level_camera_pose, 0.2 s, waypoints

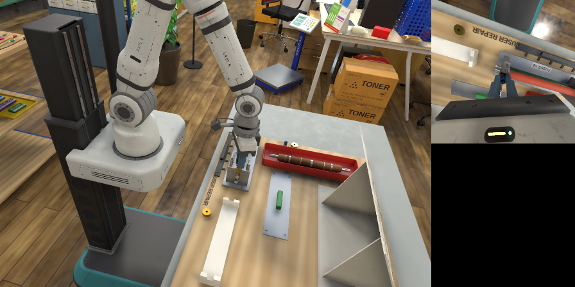R 123 618 674, 1 100 0, -15 0 99, 12. Base. Camera 733, 5 63 78, 100 -7 0
R531654419501600500485500599012 B500500500

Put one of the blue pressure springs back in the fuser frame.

R531655419501600500485500599009
